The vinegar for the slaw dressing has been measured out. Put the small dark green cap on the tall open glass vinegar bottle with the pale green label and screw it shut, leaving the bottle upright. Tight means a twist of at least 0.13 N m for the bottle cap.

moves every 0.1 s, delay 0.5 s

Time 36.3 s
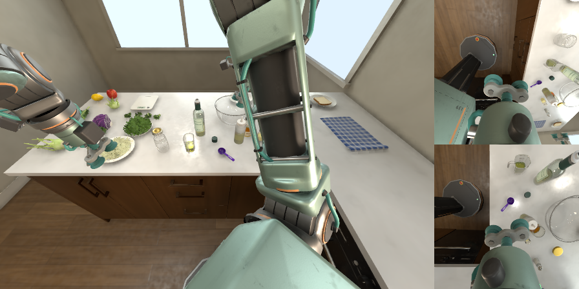C546 R520573377478598503470490595040e511497310 L432569305513599507520490597040e415504227

hold
R498504502504500501500
R494510506510500502500
R489517510516500503500
R485522514522500504500
R484524516525501505500
R485525516526501505500
R485526516526500504500
R485526516526500504500e478518510
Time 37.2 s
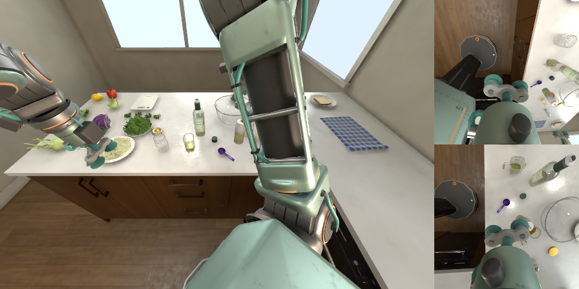C546 R517577380475596516470477593040e506499308 L432569305513599507520490598040e415504227

R483528517526501504500e478523517
R481531519525501505500e479529524
R479535521522500504500e479536529
R477539523517499503500e477542529
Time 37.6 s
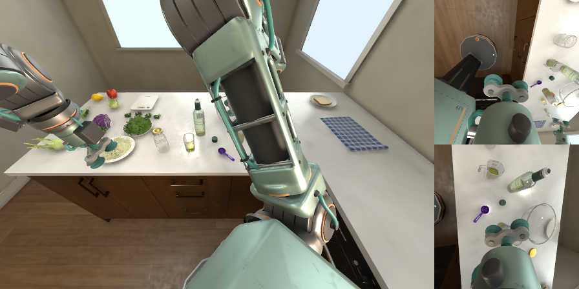C546 R511587387469582548474444579040e497504309 L432569305513599507520490597040e415504227

R477541524516498504500e480547531
R478541524518497507500e484552533
R481541522520497510500e492555536
R485541520522496511500
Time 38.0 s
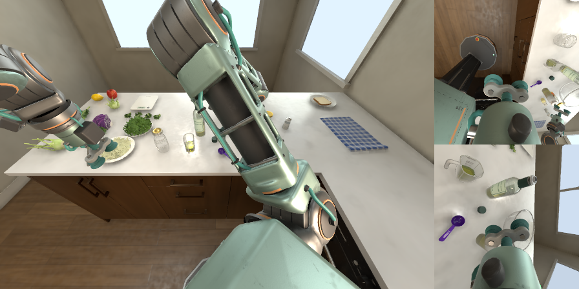C546 R503600395465560573478420555040e488515318 L432569305513599507520490597040e415504227

R489538517521497511500
R492534515519497510500
R494528512515498508500
R495522509511499505500
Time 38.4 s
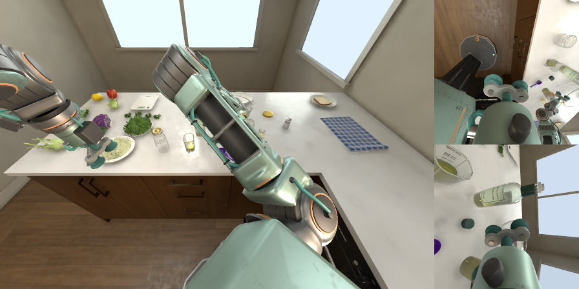C546 R494617405458537583484407533040e482536331 L432569305513599507520490597040e415504227

R496514506507500504500
R498509503504500502500
R499505501
hold
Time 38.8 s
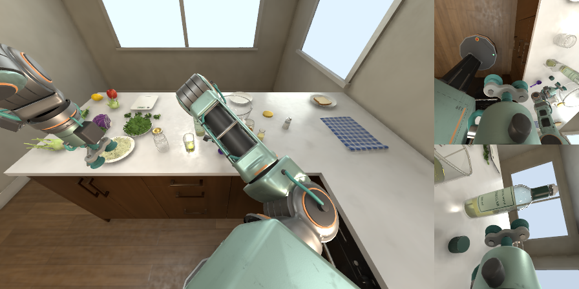C546 R490631411452508587496400507040e488554345 L432569305513599507520490597040e415504227

hold
R498499501
R487497502500501500500
R477494503500502500500
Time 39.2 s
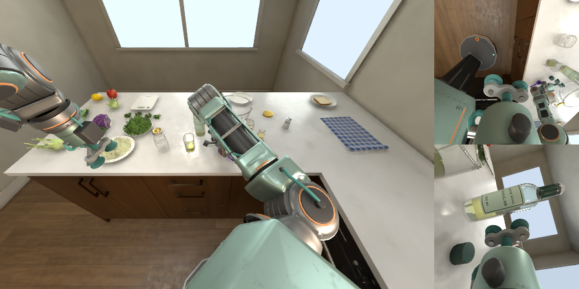C546 R489636413452500588500400500040e492560350 L432569305513599507520490597040e415504227

R474493507500502500500
R477495511500502500460
R484497512
R491498511
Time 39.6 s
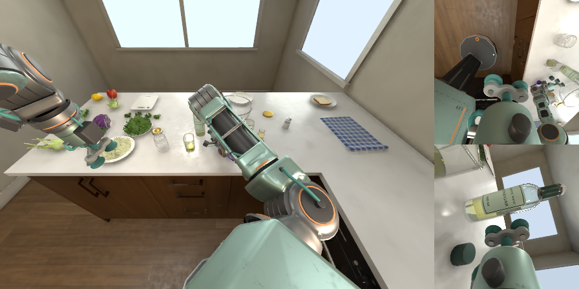C546 R487636413452500588500400500040e494559351 L432569305513599507520490597040e415504227

R495499509
R496500507
R497500506
R497500505
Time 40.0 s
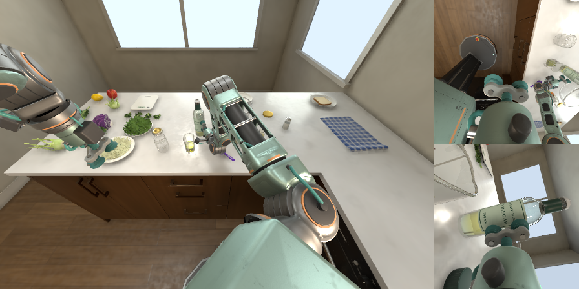C546 R477633417455500589500400500040e504554355 L432569305513599507520490597040e415504227

hold
hold
hold
hold
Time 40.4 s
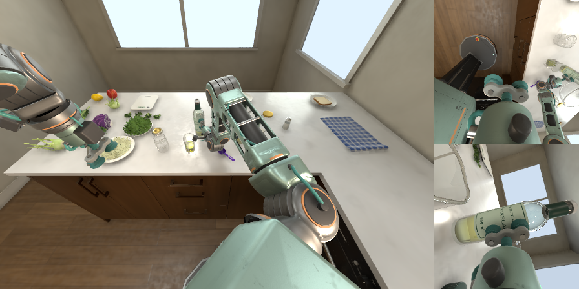C546 R476633421455500589500400500000e505555356 L432569305513599507520490597040e415504228

hold
hold
hold
R499501501
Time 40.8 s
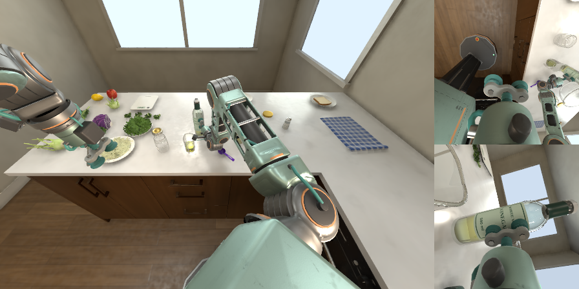C546 R475633421455500589500400500000e506555356 L432569305513599507520490597040e415504227

hold
hold
hold
R500498500
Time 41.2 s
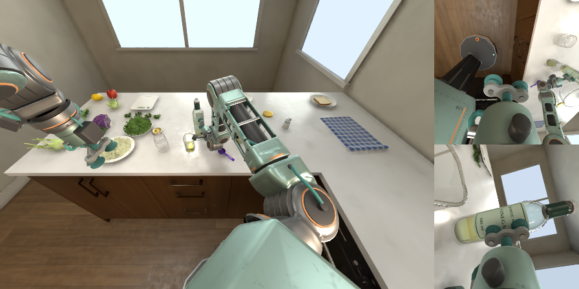C546 R475633421455500589500400500000e506555356 L432569305513599507520490597040e415504227

R500495497
R501493491
R502493485
R503497483
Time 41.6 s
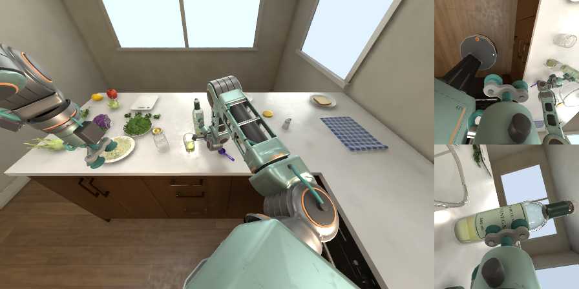C546 R475633422455500589500400500000e506555356 L432568305513599507520490597040e415504228

R503500485
R502503490
R501504495
hold
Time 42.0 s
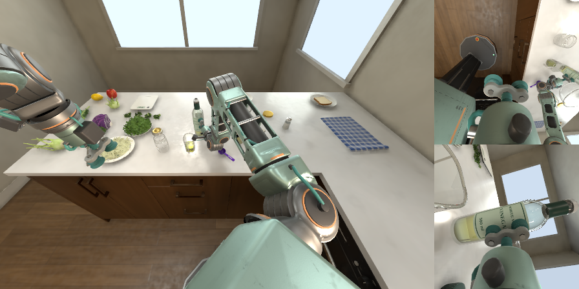C546 R476632418455501589499400501000e505552354 L432569305513599507520490598040e415504227

R500501499501500501530
R500501499
R500501499500500500500
hold
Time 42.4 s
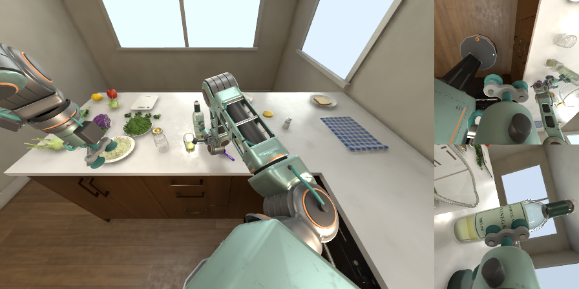C546 R477633413455501589499400501000e503553354 L432569305513599507520490597040e415504227

hold
R502500498
R503500494499500500500
R506499486497500499500
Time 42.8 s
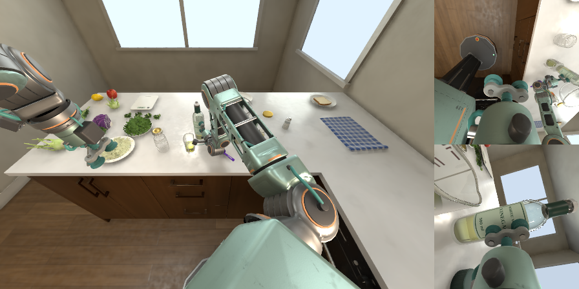C546 R477633413455499589500400500040e502554354 L432569305513599507520490597040e415504227

R510498480495500497500
R511495478490500494500
R510490480484500492500
R509484483481500491500e535448493
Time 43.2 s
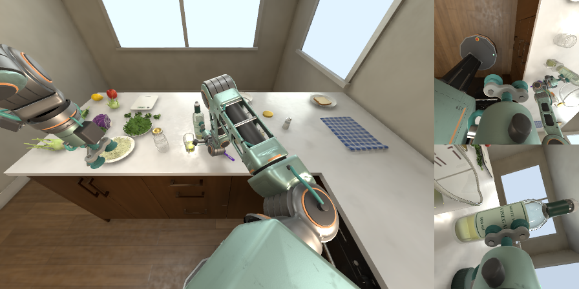C546 R477634412455500589500400500040e501553353 L432569305513599507520490598040e415504227

R508479485480500490500e547444490
R507477486480500490500
R507477486481500491500
R506480488483500492500
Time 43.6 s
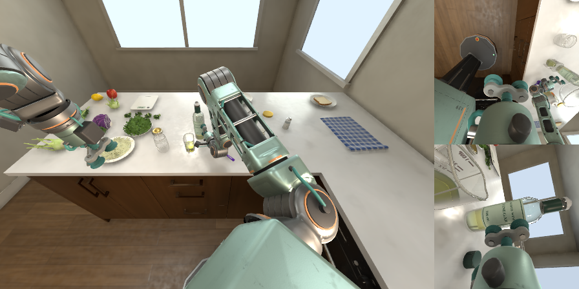C546 R482632404455516588492401515040e503543350 L432569305513599507520490598040e415504227

R504484491487500493500
R502491496493501496500
R501497499497501498500
R500500501
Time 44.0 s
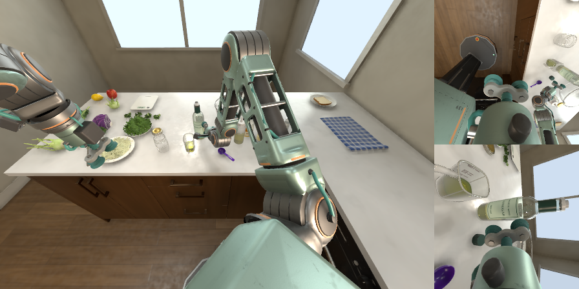C546 R484623398459545579479411540040e519521344 L432568305513599507520490597040e414504227

hold
R500499502500499499500
R504492510502498495500
R508483521505496491500
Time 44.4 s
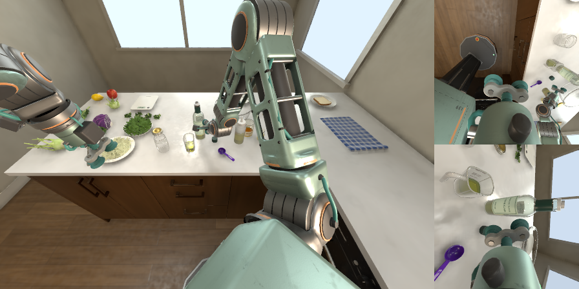C546 R486618395463557573474418551040e521513338 L432569305513599507520490597040e415504228

R512475532507494486500
R515473540508492482500
R515486544508490478500
R513504543506489476500
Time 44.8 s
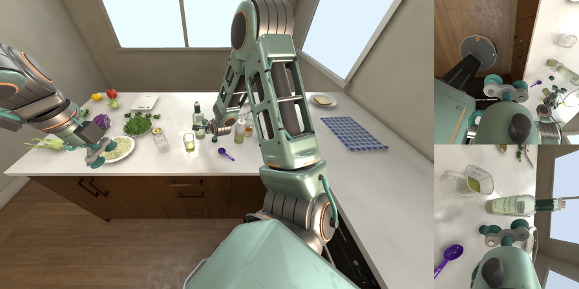C546 R487617397464558573471418550040e521512337 L432569305513599507520490597040e415504227

R509523532498488476500
R506534519490488479500
R506535506483489482500
R507530498479491484500
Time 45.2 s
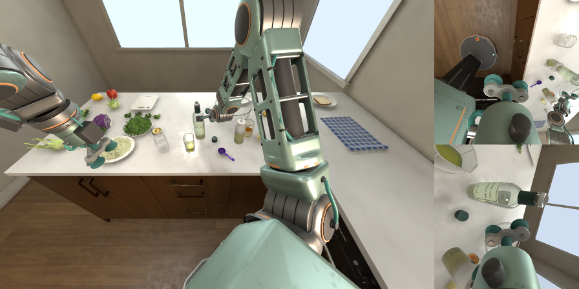C546 R492608413470558576446424536040e521511335 L432568305513599507520490597040e415504228

R508526494477492486500
R508526493477491487500
R508526493477490488500
R508524493477490488500
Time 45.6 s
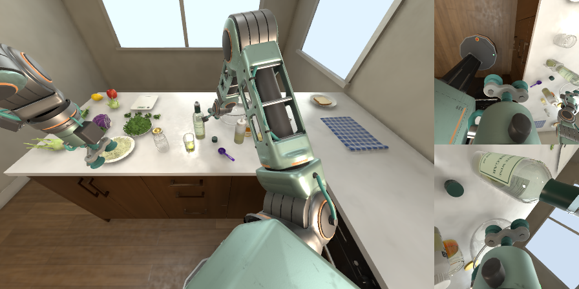C546 R495620422478574563420449531040e516519341 L432569305513599507520490598040e415504227

R507520492479492490500
R506516492482493492500
R505512494486494494500
R504508496490496496500
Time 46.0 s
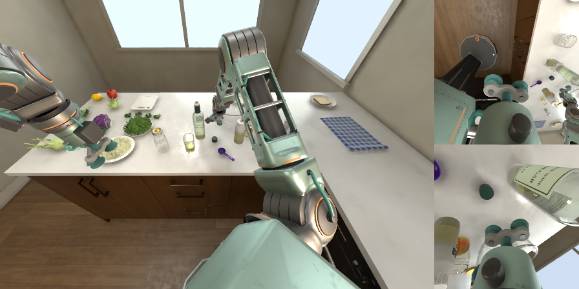C546 R498631420488593533408476532040e514528347 L432568305513599507520490597040e415504227

R502505497493497498500
R501503498496498499500
hold
hold
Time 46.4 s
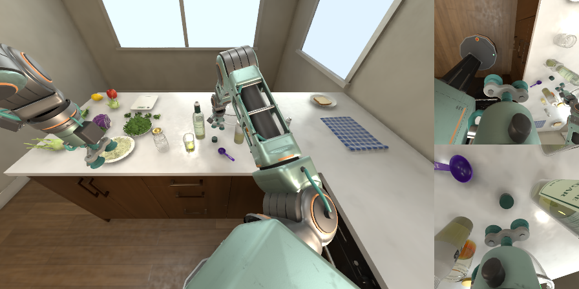C546 R501639417498600507403496525040e513537352 L432569305513599507520490597040e415504227

hold
hold
hold
R500500499
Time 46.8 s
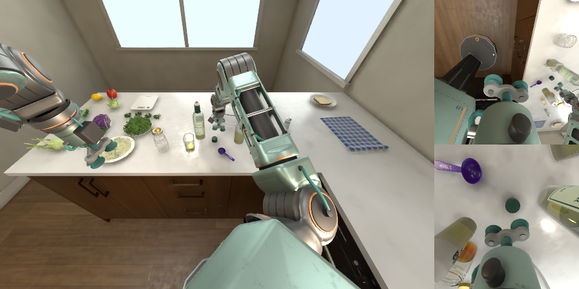C546 R502640416500600500403500522040e513540354 L432569305513599507520490597040e415504227

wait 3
R499510492
R499521485
R499526486
R499525491500500500460
R500520495
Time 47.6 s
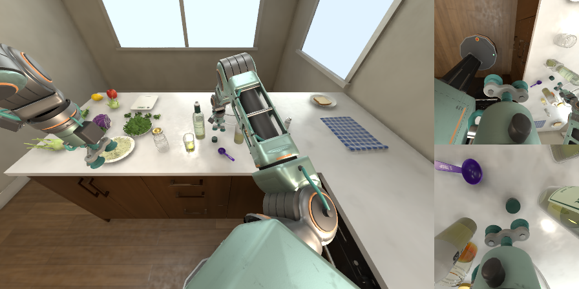C546 R502640416500600500403500522040e513540353 L432569305513599507520490597040e415504227

R500514498
R500509500
R500507500
R500505499
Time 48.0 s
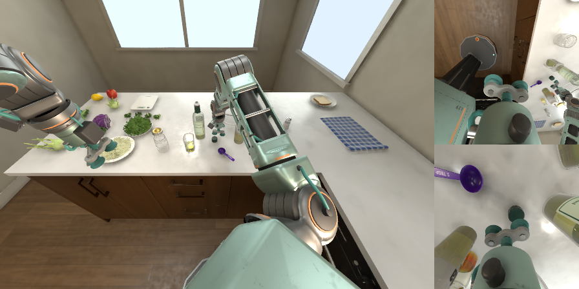C546 R501649411500600500403500522040e511543354 L432569305513599507520490597040e415504227

R500505499
hold
hold
R500495500499499497500
